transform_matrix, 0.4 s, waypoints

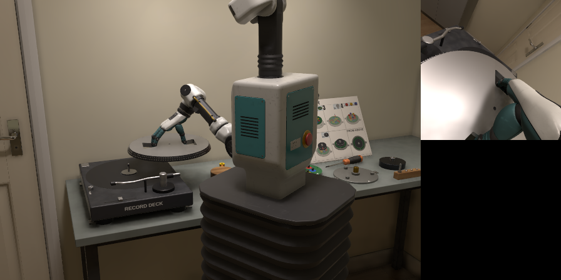R 599 -226 166, 3 -1 -100, 55 83 0, 96, tips 16 -6 124, 20 115 117, 4 113 121, -12 113 118, -28 107 100. Base. Camera -631 1002 716, 61 -73 -29, -77 -64 -1
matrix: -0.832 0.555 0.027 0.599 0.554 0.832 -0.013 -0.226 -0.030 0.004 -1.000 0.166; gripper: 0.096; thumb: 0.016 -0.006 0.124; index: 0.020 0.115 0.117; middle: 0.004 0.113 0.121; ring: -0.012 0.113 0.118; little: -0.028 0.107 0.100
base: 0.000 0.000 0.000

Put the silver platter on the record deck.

matrix: -0.809 0.587 0.035 0.638 0.587 0.809 -0.013 -0.149 -0.036 0.009 -0.999 0.162; gripper: 0.089; thumb: 0.017 0.044 0.121; index: 0.021 0.094 0.123; middle: 0.004 0.098 0.123; ring: -0.012 0.105 0.121; little: -0.028 0.109 0.099
